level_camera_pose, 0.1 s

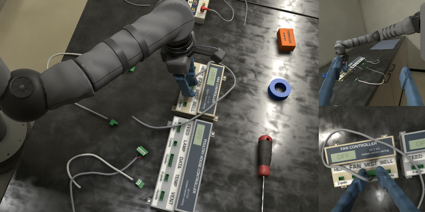R 134 946 580, 25 97 -6, -24 0 -97, 19. L -322 670 997, 28 7 -96, -89 38 -24, 124. Camera 1858, 5 87 48, 100 -6 0
R533736395525597494476500403019 L419667499528507404411538476124

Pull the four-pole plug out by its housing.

R533735395525597494476500403000
